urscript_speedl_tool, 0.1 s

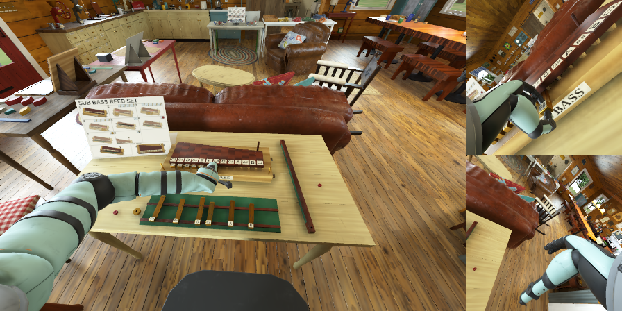R 476 141 321, 0 100 0, 53 0 85, 81, tips 13 -10 103, 18 89 104, 3 90 105. L -86 597 440, -1 98 21, 5 21 -98, 7, tips 15 -26 90, 15 -53 92, 5 -37 53. Base. Camera 1449, 0 73 69, 100 0 0

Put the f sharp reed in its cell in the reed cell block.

speedl(in_tool([0.000, 0.000, 0.000, 0.00, 0.00, 0.00]), a=5) # right
rq_move(0) # right
set_thumb([0.000, 0.000, 0.000]) # right
set_index([0.000, 0.000, 0.000]) # right
set_middle([0.000, 0.000, 0.000]) # right
speedl(in_tool([0.000, 0.003, -0.003, 0.02, -0.01, 0.00]), a=5) # left
rq_move(225) # left
set_thumb([0.002, 0.013, 0.001]) # left
set_index([0.000, -0.011, 0.001]) # left
set_middle([0.000, 0.000, 0.000]) # left
set_base([0.000, 0.000, 0.00])
